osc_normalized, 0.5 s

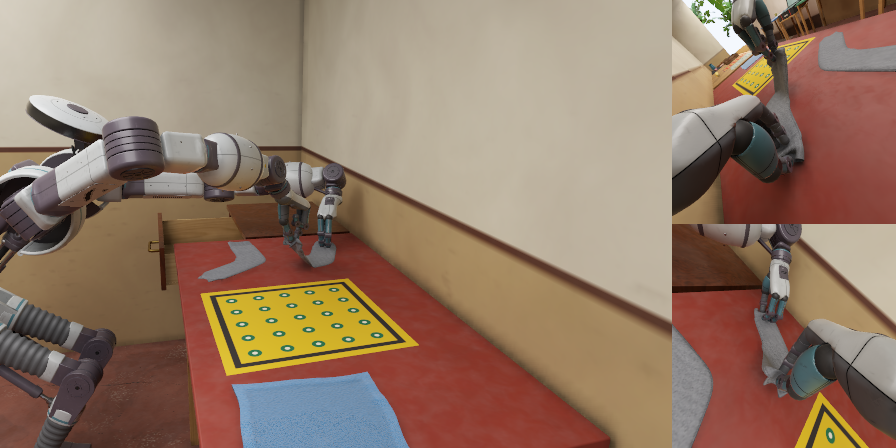R 823 -109 905, 1 0 -100, 83 55 1, 0, tips 22 49 152, 25 69 154, 9 56 78. L 958 114 820, -2 -7 -100, 22 97 -7, 23, tips 22 -40 151, 29 -81 153, 6 -84 154. Base. Camera 655 -1689 1379, 18 95 -26, 98 -18 4

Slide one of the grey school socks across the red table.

[0.000, 0.000, 0.000, 0.000, 0.000, 0.000, 1.00, 0.000, 0.000, 0.000, 0.000, 0.000, 0.000, 0.000, 0.000, 0.000, -0.005, -0.019, 0.003, 0.000, 0.000, 0.000, 0.85, 0.001, -0.033, -0.004, 0.000, 0.039, 0.001, 0.000, 0.041, -0.001, 0.000, 0.000, 0.000]
